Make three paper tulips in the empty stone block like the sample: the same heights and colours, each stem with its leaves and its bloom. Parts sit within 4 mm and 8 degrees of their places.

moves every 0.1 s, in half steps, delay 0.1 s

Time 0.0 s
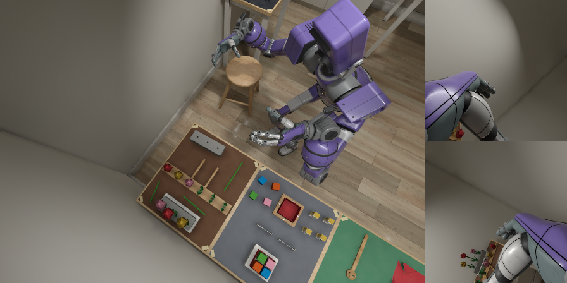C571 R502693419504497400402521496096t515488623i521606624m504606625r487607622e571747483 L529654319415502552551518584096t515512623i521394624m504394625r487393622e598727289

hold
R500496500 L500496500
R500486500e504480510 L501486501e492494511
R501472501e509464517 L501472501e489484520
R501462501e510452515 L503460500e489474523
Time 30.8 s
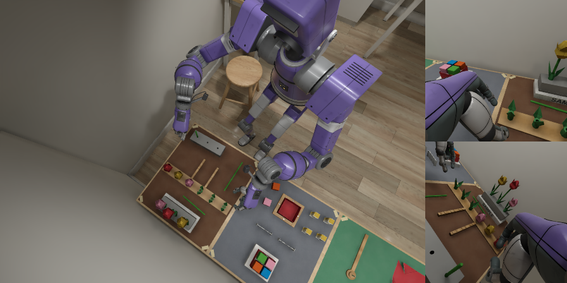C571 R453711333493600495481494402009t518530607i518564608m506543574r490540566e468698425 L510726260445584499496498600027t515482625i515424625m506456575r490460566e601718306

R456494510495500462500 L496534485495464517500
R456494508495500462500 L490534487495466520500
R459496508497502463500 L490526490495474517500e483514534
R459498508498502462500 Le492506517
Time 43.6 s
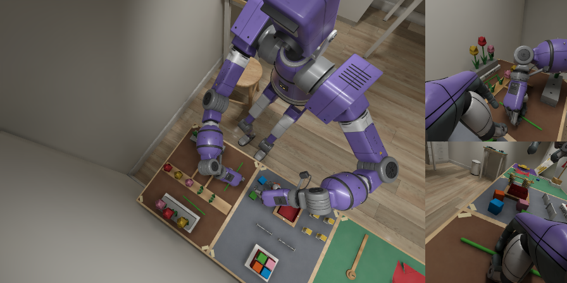C571 R513751291516596523583500444000t517536606i518559608m506543574r490540566e489697363 L536709273481587546593501536018t515476625i515430626m506457574r490460566e635685285

Ri500495500
Rt500501500i500495500
Rt500502500i501495499
Rt500500499i500499499
Rt501502498i501497498m500500498r500500497
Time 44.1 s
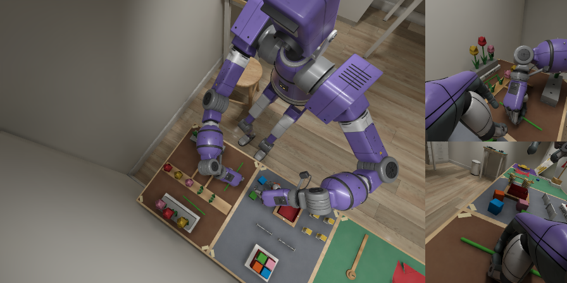C571 R513751291516596523583500444000t518537607i519554608m506543574r490540566e489697363 L536709272481587546593501536018t515476625i515430626m506457574r490460566e635685285

Rt500502498m500500497
Rt500503499i500497499m500500497r500500497
Rm500500497r500500497
Rt500502499i500498499m500500497r500500497
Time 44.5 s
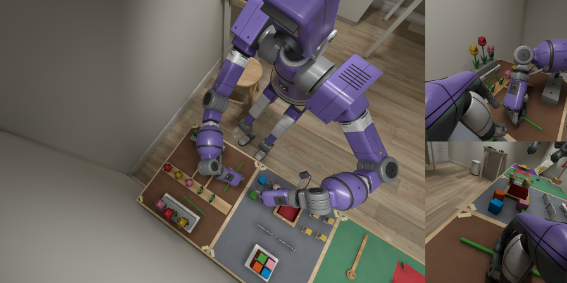C571 R513751291516596523583500444000t518536606i519553608m507543571r490540563e489697363 L536709273481587546593500536018t515476625i515430626m506457574r490460566e635685285

Rr500501498
hold
R500492500496502504500
R499476501487504507500
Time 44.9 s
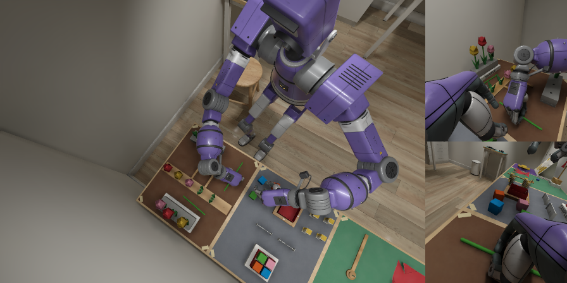C571 R513751291516596523583500444000t518536606i519553608m507543568r490541561e489697363 L536709273481587546593500536018t515476625i515430626m506457574r490460566e635685285

R497464506479508510500
R493462510473512513500
R492462514472514515500
R487460516472514517500
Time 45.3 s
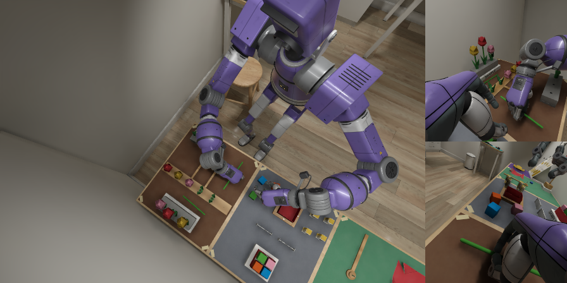C571 R512745292509599510580499440000t518536606i519553608m507543568r490541561e484700372 L536709272481587546593501536018t515476625i515430626m506457574r490460566e635685285

R483462514472516520500
R480462514472516520500
R478464517473516519500
R473466519475518520500r500500499
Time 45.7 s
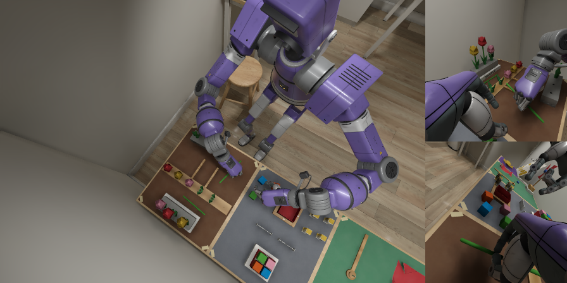C571 R508737294495599489573496432000t518536606i519553608m507543568r490541561e478704384 L536709273481587546593501536018t515476625i515430626m506457574r490460566e635685285

R472468517476518522500
R471468519478520523500m500501499
R469470520479520524500t501503499
R468474522481520523500t501504499i501497499m500501498r500501499
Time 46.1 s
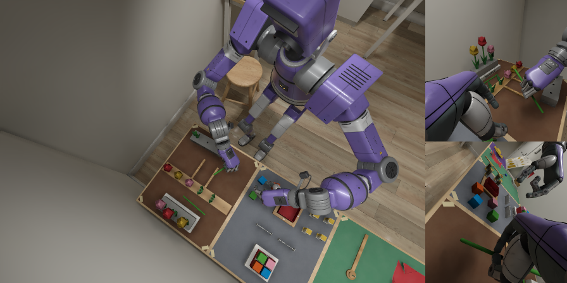C571 R501730297477594474564494423000t518536606i519553608m507544568r490541560e476705395 L536709272481587547593501536018t515476625i515430626m506457574r490460566e635685285

R466476523482520524500
R468476524482522524500t500502499i500498499
R468478527483522526500m500499500
R466480529483522526500m500499501r500499501
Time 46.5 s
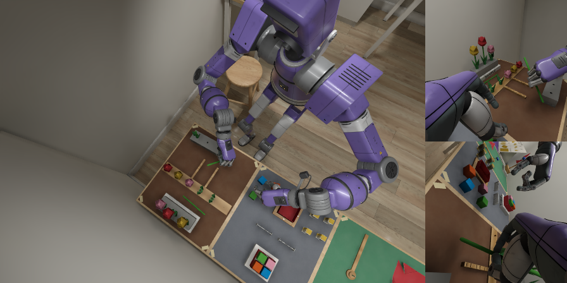C571 R494724302457584466553493415000t518537606i519553608m507545566r490542559e476708403 L536709272481587546593501536018t515476625i515430626m506457574r490460566e635685285

R465482533485524527500
R468484533488524527500
R471486536489524528500
R472488540489524528500
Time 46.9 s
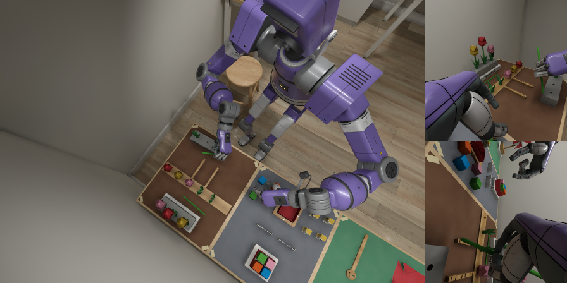C571 R486720308438571467540492409000t518537606i519553608m507544567r490541560e479711411 L536709273481587546593501536018t515476625i515430626m506457574r490460566e635685285

R475490543492524528500
R475492546495526528500t501503499i501497498
R478496543495526528500i501496498m500501499r500501499
R482500541498526528500
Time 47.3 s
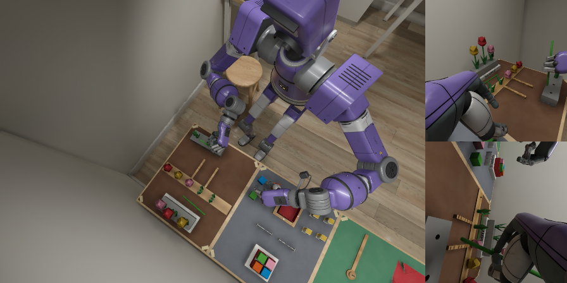C571 R480717318420554475525493403000t518537606i519553608m507544567r490541560e484714417 L536709273481587546593501536018t515476625i515430626m506457574r490460566e635685285

R485504538500526528500t500504498e524514510
R491508533502526527500m500500499r500500499e524514501
R493518524503524525500i500497498
R496528516505520521500
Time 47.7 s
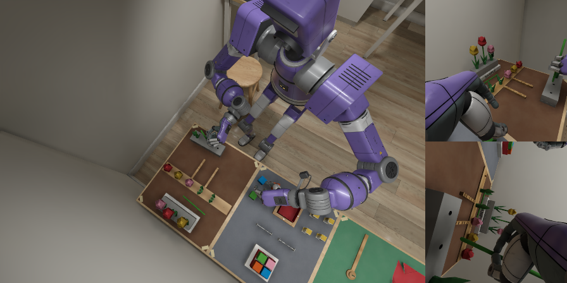C571 R476717326408537491508495400000t518536606i519553608m507544566r490542559e489717420 L536709273481587546593500536018t515476625i515430626m506457574r490460566e635685285

R497526509503512514500t500503499
R499514504502506507500i500498499m500500501r500500501
Rm500500502
Rr500500502
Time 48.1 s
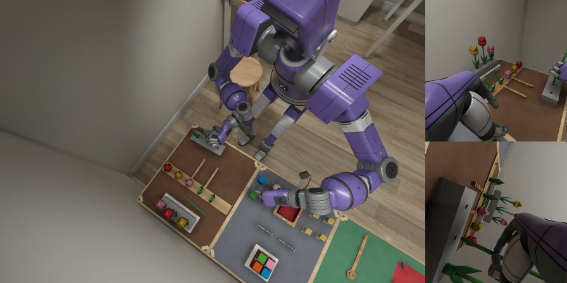C571 R476721329404527501499498400000t518537606i519553608m507544566r490542558e493719420 L536709272481587546593500536018t515476625i515430626m506457574r490460566e635685285

Rt500502499
R500502500503500500500
R501506501504500501500
R503510500507500501500
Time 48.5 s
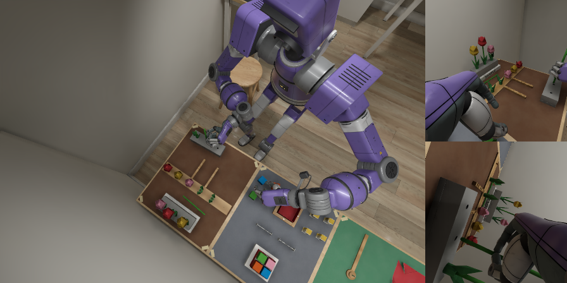C571 R476721329404527501498498400000t518537606i519553608m507544567r490542560e493719419 L536709272481587546593500536018t515476625i515430626m506457574r490460566e635685285

R503512500
R500512500
R499514501
R499514501
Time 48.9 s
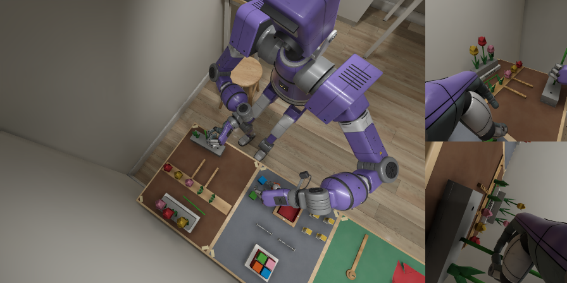C571 R476723329404527502498502400000t518537606i519553608m507544567r490542560e494719419 L536709272481587546593500536018t515476625i515430626m506457574r490460566e635685285

R500512500
R500512500
R500512500
R500512500
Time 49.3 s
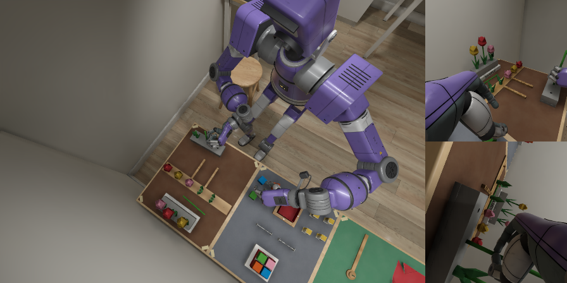C571 R476726329404527502498502400000t518537606i519553608m507544567r490542560e494719420 L536709272481587546593500536018t515476625i515430626m506457574r490460566e635685285

R500512500
R500512500
R500510500
R500510500
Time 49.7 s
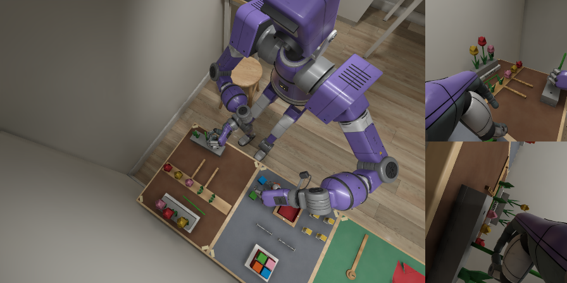C571 R476729329404527502498502400000t518537606i519553608m507544567r490542560e495719421 L536709272481587546593500536018t515476625i515430626m506457574r490460566e635685285

R500508500
hold
hold
hold
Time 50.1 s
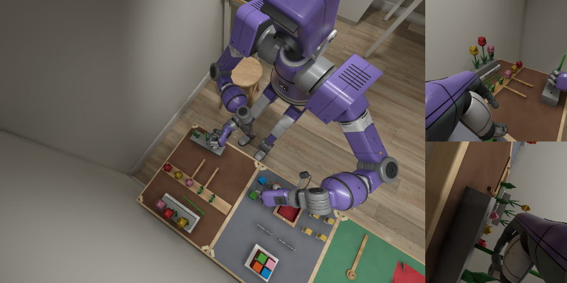C571 R476730329404527502498502400000t518537606i519553608m507544567r490542560e495720421 L536709272481587546593500536018t515476625i515430626m506457574r490460566e635685285

Rt500501499i500499499
R500502500t501500500i500499500
Rt500499500i500501500
Rt500498500i500502500
Rt500497500i500503500
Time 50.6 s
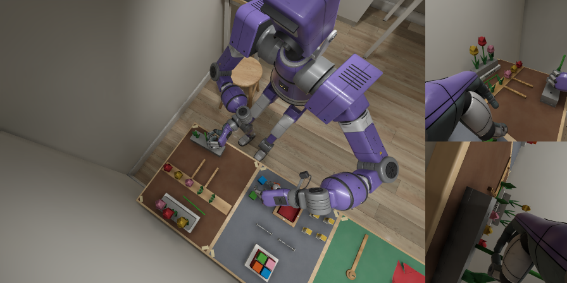C571 R476730329404527502498502400000t518536606i519554609m507544567r490542560e495720421 L536709272481587546593500536018t515476625i515430626m506457574r490460566e635685285

Rt500494502i499508500m500500502r500499502
Rt500495500r500499504
Rt499498500m500499505r500499504
Ri500502499m500499505r500499503
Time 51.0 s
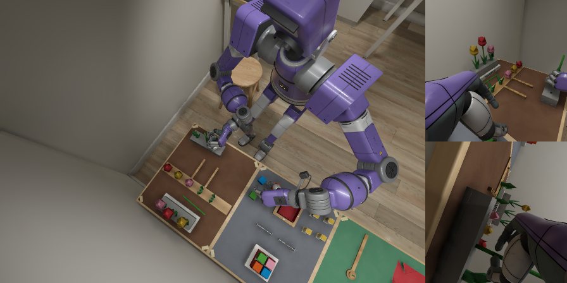C571 R476730329404527502498502400006t518531607i518560608m507544569r490541562e495720421 L536709272481587546593500536018t515476625i515430626m506457574r490460566e635685285

R508496500501498499500t500499500i500502500 L493502499500492500500t500504500i500497500
R525488500500496494500i500502500r500500501 L480506495501478499500t500506500i500494500
R533486501498494484500r500500501e503500497 L470510493504468499500
R524488501498490473500 L463512492504462499500
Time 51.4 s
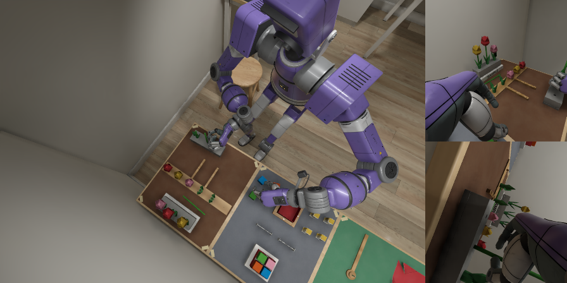C571 R478729329404528501500502400008t518530607i518563608m507543574r490540565e496720421 L534709272479586545590500543022t515479625i515427626m506457574r490460566e635685285

R513492501500488466500 L462512493504460499500
R510496504500486463500 L459512493503460500500
R510498507501486462500 L462514493503460500500
R510500507501486462500 L462514493503462500500
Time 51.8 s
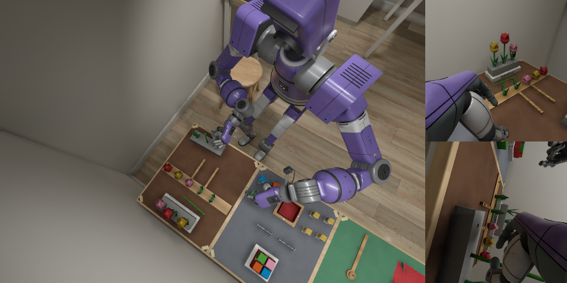C571 R483728329413549493508500400009t518530607i518564608m507543574r490540566e493718423 L526712270468585541575497566027t515482625i515424626m506457574r490460566e631689285

R509502508502486463500 L463514495503462500500
R509504511502488463500 L463518495503460500500
R507506515504488462500 L462520496501460501500
R506508520505488463500 L463520495500462503500
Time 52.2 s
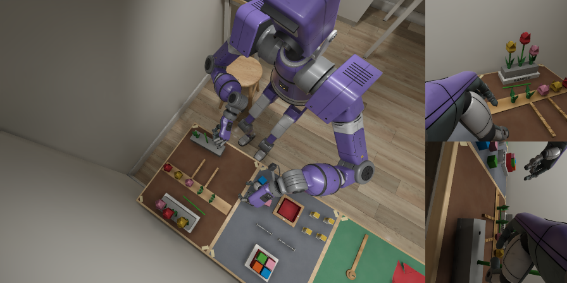C571 R485730331430570486518498402009t518530607i518564608m507543574r490540566e488714428 L518715269457585532554495584027t515482625i515424626m506457574r490460566e622698287

R503508525507490462500 L463522498500460503500
R500508531509492462500 L465524496500460503500
R492508540511494460500 L465528496499460504500
R484504545512496462500 L466528498499462504500
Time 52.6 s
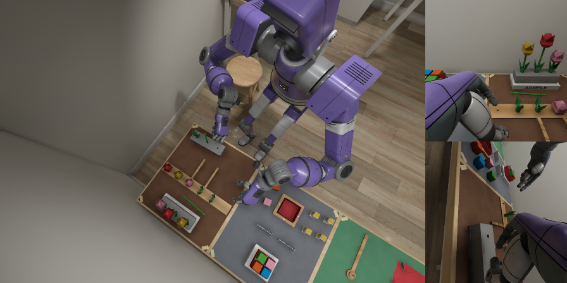C571 R487732336452587485524497403009t518530607i518564608m507543574r490540566e481708435 L510719267448583519528496596027t515482625i515424626m506457574r490460566e611708293

R471498553514500463500e455428552 L466530498497462506500
R457488556514506463500 L466530498496462507500
R444480552512512464500 L469532498496462507500
R434472545512516464500 L469534498496462510500
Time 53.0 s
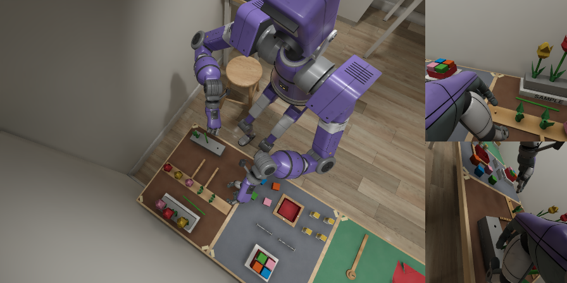C571 R482732347477597493523499403009t518530607i518564608m507543574r490540566e473694445 L502725266442581503502498600027t515482625i515424626m506457574r490460566e600716302

R430468535509520467500 L470534496494462511500
R431464519507522467500 L472534495494464511500e455518543
R429462509504524467500 L477528497494470511500e464512534
R436462499502524469500 L487514499
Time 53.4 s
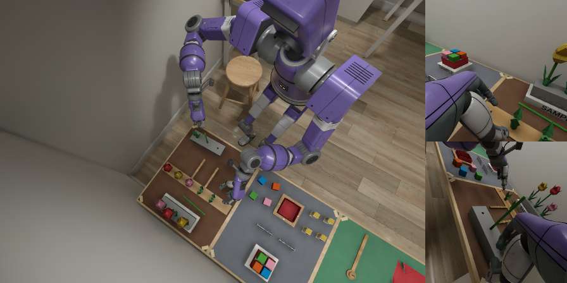C571 R469725354500600501510501400009t518530607i518564608m507543574r490540566e468681451 L496732265437576484475499597027t515482625i515424626m506457574r490460566e589722312

R440464492500524469500
R443466487498522467500
R446468487495520468500
R447468485495520468500
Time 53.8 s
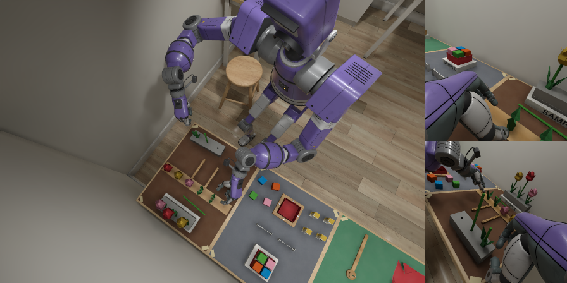C571 R457717353523597499493501400009t518530607i518564608m507543574r490540566e465679448 L494734265436574479469500595027t515482625i515424626m506457574r490460566e587722314

R452468484494520469500
R456468485494518472500
R466476489495512479500
R482486496498506487500
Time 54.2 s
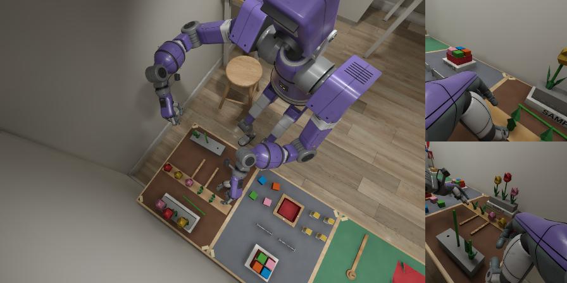C571 R448710350544589491480500402009t518530607i518564608m507543574r490540566e463681443 L494734264437574479469500595027t515482625i515424626m506457574r490460566e587722314

R496496499
hold
hold
L487514493500498500500t500495500i500506500
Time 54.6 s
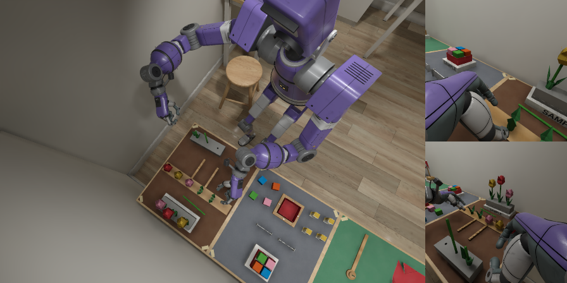C571 R445708349549587489477500403009t518530607i518564608m507543574r490540566e463682441 L494734265437574479469500595027t515482625i515424626m506457574r490460566e587722314

L474530489t500493499i500506499
L466538489t500496500i500503500
L467538491t500497499i500504499e479492488
L472534492t500501500i499501500e483488475
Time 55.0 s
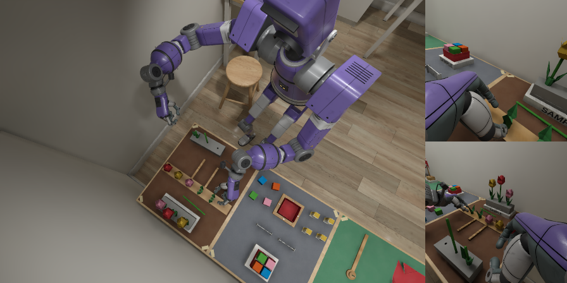C571 R445709349549587489477500403009t518530607i518564608m507543574r490540566e463682441 L490739263437574478468500595019t515477624i516429625m506457574r490460566e584722315

L479528490e487490479
L486516495t500501500
L494506497501500501500
hold
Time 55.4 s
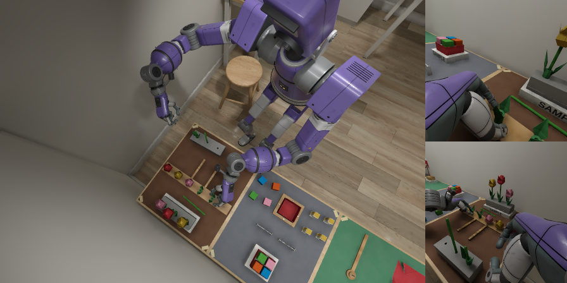C571 R445709349549587489477500403009t518530607i518564608m507543574r490540566e463682441 L485745261437574478468500595019t515477624i515429625m506457574r490460566e581720311

hold
Lt500498500i500503500
Lt500496500i500505500
Li500506500
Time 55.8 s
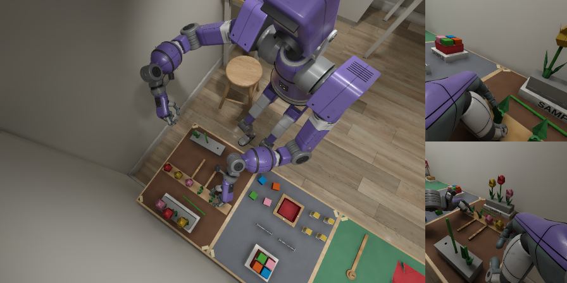C571 R445709349549587489477500403009t518530607i518564608m507543574r490540566e463682441 L485745261436574479468500595018t515476624i515430626m506457574r490460566e581720311

Lt500496501i500506500
Li500506500
Lt500496500i501506500
Lt500494500i501506500
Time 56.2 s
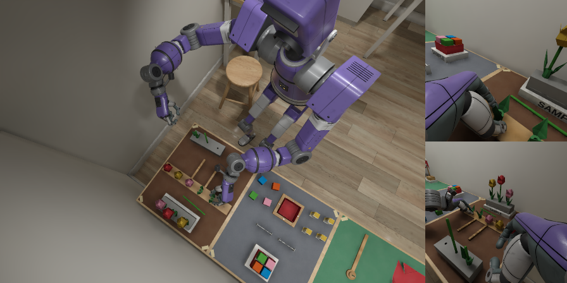C571 R445709349549587489477500403009t518530607i518564608m507543574r490540566e463682441 L485745261436574479468500595010t515472625i515437626m506457574r490460566e581720311

Lt500494500i501506500
Lt499495500i500506500
Lt500497498i500505498
Lt500493497i501508496m500500498r500500498
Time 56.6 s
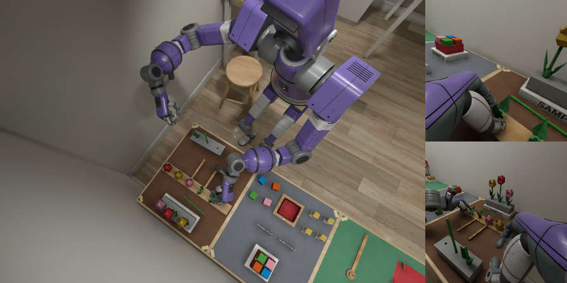C571 R445709349549587489477500403009t518530607i518564608m507543574r490540566e463682441 L485745261436574479468500595005t515469625i516441627m506457574r490460566e581720311

Lt501488496i502512495m501500497r500500497
Li502510496
Lm500500497r500500497
Lm500500497r500500497
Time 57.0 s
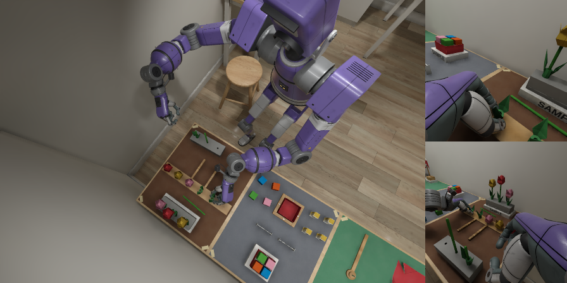C571 R445709349549587489477500403009t518530607i518564608m507543574r490540566e463682441 L485745261436574479468500595004t515468624i516443625m507456571r490460563e581720311

Lm500500497
Lm500500497r500500497
L500496500
L500480500500504500500m500500497r500499497
L500462503501510499500
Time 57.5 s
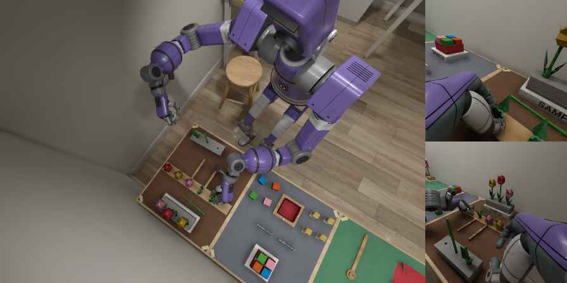C571 R445709349549587489477500403009t518530607i518564608m507543574r490540566e463682441 L485745261436574479468500595004t515468624i516443625m506456567r490460559e581720311

L499450507500520497500m500500497r500499498
L500448514501532496500
L499446527501538496500e528484460
L498444537503538497500t502488497m500499498r500499499e525482460
